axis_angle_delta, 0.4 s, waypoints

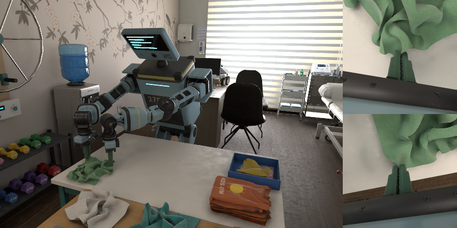R 651 -131 841, 0 3 -100, 99 11 1, 2. L 638 15 840, 1 0 -100, -69 -72 0, 2. Base. Camera 1487 793 1420, -85 -44 -28, -47 88 2

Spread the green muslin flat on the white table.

right position: -0.2 0.0 0.9; rotation: 0.57 0.82 0.00 0.2; gripper: 0.0
left position: -0.2 0.1 0.9; rotation: -0.38 0.92 -0.10 0.2; gripper: 0.0
